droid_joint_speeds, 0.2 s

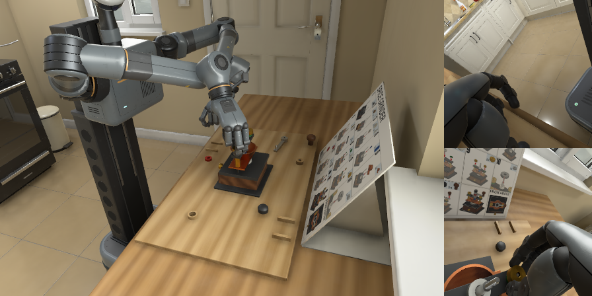R joints 113 58 -105 111 77 -81 114, 612 -127 151, 0 0 -100, 78 -62 0, 17, tips 15 31 123, 25 64 124, 6 64 124, -13 40 61. L joints 65 85 -63 136 122 -59 -54, 379 120 51, 0 1 -100, 33 94 1, 30, tips 17 -15 108, 27 -78 109, 6 -44 74, -13 -40 66. Torso joints 585. Base. Camera 1003 -778 610, -48 71 -52, 85 53 -7

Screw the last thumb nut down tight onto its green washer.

[-0.01, -0.21, 0.08, -0.24, 0.28, -0.39, 0.46, 0.98, -0.001, -0.008, 0.001, 0.000, 0.006, 0.000, 0.000, 0.005, 0.001, 0.000, 0.001, -0.014, 0.00, 0.01, 0.00, 0.02, -0.01, 0.01, 0.02, 0.69, 0.000, 0.000, 0.000, 0.000, 0.000, 0.000, 0.000, 0.000, 0.000, 0.000, 0.000, 0.000, 0.000, 0.000, 0.000, 0.00]
